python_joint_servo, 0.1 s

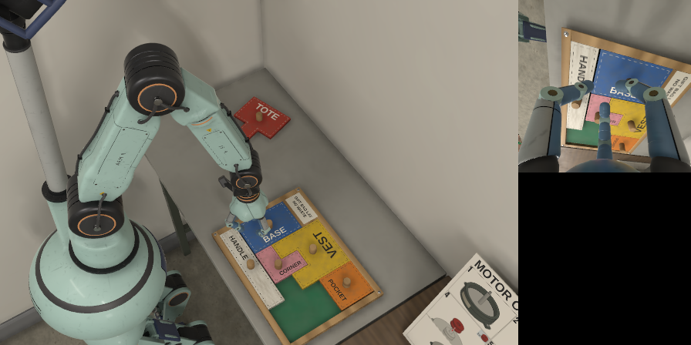R joints 14 18 136 6 18 -9, 304 -81 78, 0 0 -100, 98 -20 0, 37, tips 0 -27 146, 23 13 147, -23 13 147. Torso joints 276. Base. Camera 15 -823 1425, 23 53 -81, 89 -46 -4
arm.servo_j([0.244, 0.306, 2.380, 0.109, 0.322, -0.148])
arm.gripper.move(0.037)
arm.move_thumb(0.000, -0.027, 0.146)
arm.move_index(0.023, 0.013, 0.147)
arm.move_middle(-0.023, 0.013, 0.147)
torso.move(0.276)
base.move(0.000, 0.000, 0.000)

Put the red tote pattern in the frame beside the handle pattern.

arm.servo_j([0.070, 0.336, 2.304, 0.052, 0.366, 0.184])
arm.move_index(0.023, 0.014, 0.147)
arm.move_middle(-0.023, 0.014, 0.147)
